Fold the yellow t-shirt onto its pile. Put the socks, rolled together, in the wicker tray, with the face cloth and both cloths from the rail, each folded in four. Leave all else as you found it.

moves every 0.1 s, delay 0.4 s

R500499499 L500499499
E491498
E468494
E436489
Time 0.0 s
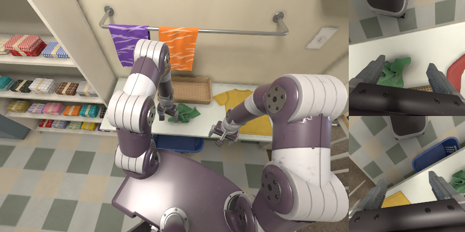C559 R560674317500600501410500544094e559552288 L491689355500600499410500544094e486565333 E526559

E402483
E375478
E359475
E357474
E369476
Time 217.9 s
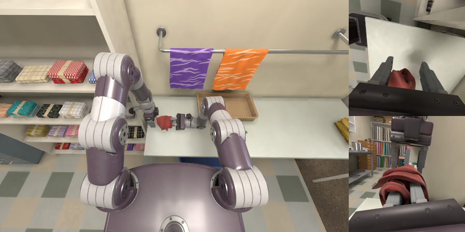C557 R484682357401488501504469595019e543623338 L469684355507600500501500600060e462563324 E500557

R503515499503500490500 L496496497502500500500
R503516499503500490500 L496496497502500499505
R503516499502500490500 L496496497503500499500
R502515499502500490500 L496496497
R502513499503499489500 L496496497502500500500
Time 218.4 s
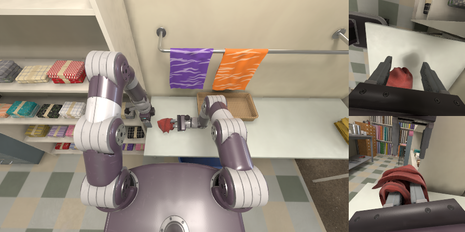C557 R485691357400505500499465594019e544621338 L465682354507600503501497600065e459561322 E500557

R502511499503499487500 L496496498503500499505
R502510499503499485500 L496496497
R501509499503499485500 L495496497502500500500
R502510499502499485500 L496496497502500500500
R502510499502499485500 L496496497503500499505
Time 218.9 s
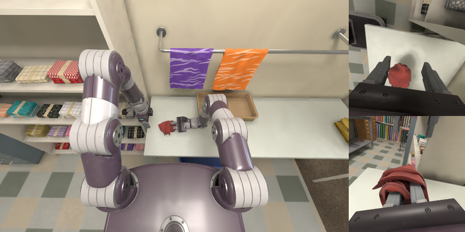C557 R486699357403523501491461592019e544619339 L463680353508599507501493600070e457559320 E500557

R502509500503498486500 L496496497503500499500
R502508500503498487500 L496496497
R501505499502499491500 L498497498501500500500
R501501499
hold
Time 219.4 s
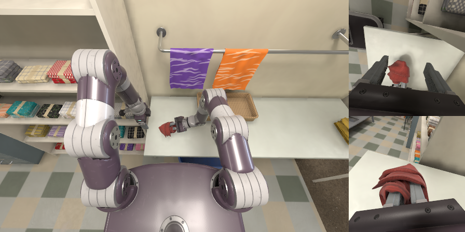C557 R487705357412548501479461590019e540610339 L461678352510599512501488599080e455557318 E500557

hold
hold
hold
hold
hold
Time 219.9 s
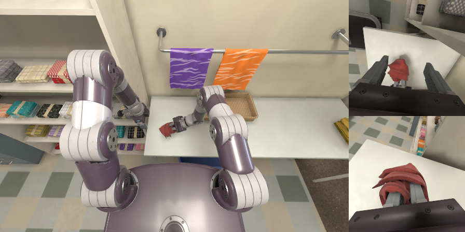C557 R488708357419559501473462588019e538607338 L460677352510599514501486599080e454556316 E500557

hold
R499501499500500494500
R498503499501500487500
R498503499501499485500
R498503499501499485500
R499503500501499484500
R499503500501499484500
R499503500501499485500
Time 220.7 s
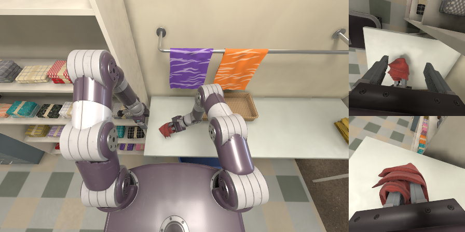C557 R487709357425566501470464588019e534604337 L460677352510599514501486599080e454556316 E500557

R499501499501499489505
hold
hold
hold
hold
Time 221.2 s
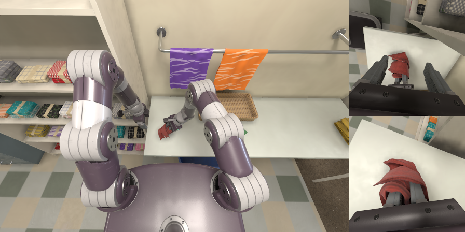C557 R486711357446584500459473587019e525597335 L460677352510599514501486599080e454556316 E500557

hold
hold
hold
hold
hold
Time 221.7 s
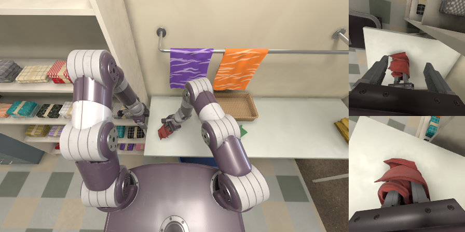C557 R486711357449586501458475587024e523595335 L460677352510599514501486599080e454556316 E500557

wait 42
R501499499500500500490
R501499499500500500490
hold
hold
hold
hold
hold
R502497499
R503495499500500500503
R503494499
R503494499500500500497
R504493499
